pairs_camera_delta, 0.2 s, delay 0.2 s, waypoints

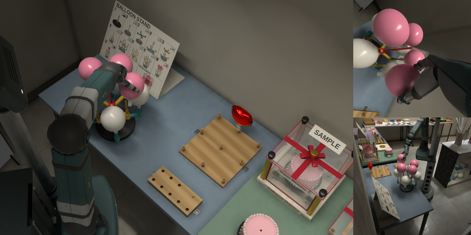R -173 -133 1590, 52 34 79, -50 -63 59, 81, tips 15 -1 125, 21 95 126, 4 94 126. Base. Camera 1597, 1 -58 -82

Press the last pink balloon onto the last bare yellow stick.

position x=-21 y=-12 z=-7 rotation rx=+7.0 ry=+0.2 rz=-6.2 grip=-14 thumb thumb_x=+0 thumb_y=+9 thumb_z=+1 index index_x=+0 index_y=-7 index_z=+1 middle middle_x=+0 middle_y=-1 middle_z=+0 | base forward=+0 left=+0 turn_left=+0.1
